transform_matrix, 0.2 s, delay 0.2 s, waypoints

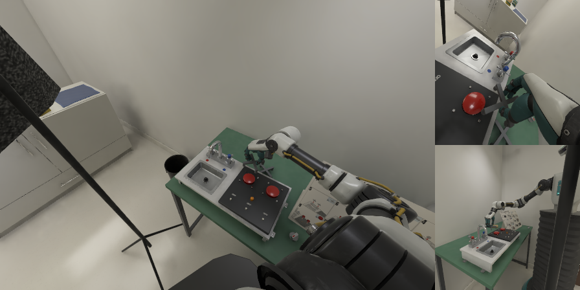R 431 -454 958, 0 0 -100, 94 35 0, 25, tips 15 27 124, 24 66 126, 6 67 125, -10 42 56, -22 42 51. Base. Head -30 44. Camera 62 -46 1569, 62 -36 -70, -50 -87 0
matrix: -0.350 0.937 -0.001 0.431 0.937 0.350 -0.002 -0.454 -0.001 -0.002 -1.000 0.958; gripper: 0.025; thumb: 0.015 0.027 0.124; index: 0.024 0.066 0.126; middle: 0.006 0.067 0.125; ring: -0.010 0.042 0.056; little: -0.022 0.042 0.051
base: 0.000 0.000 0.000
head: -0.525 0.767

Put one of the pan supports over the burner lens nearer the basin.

matrix: -0.349 0.937 -0.002 0.430 0.937 0.349 0.001 -0.456 0.002 -0.002 -1.000 0.958; gripper: 0.010; thumb: 0.017 0.049 0.117; index: 0.023 0.055 0.123; middle: 0.005 0.057 0.122; ring: -0.011 0.042 0.056; little: -0.021 0.041 0.051
base: -0.072 0.012 0.074
head: -0.523 0.767
